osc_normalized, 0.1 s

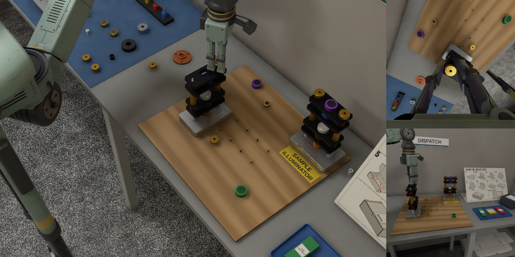R 657 -185 1021, 0 0 -100, -87 -50 0, 34. Base. Camera 35 -824 1909, 38 46 -80, 76 -65 -1

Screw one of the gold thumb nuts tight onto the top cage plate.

[0.000, -0.001, 0.002, 0.000, 0.000, 0.336, 0.43, 0.000, 0.000, 0.000]
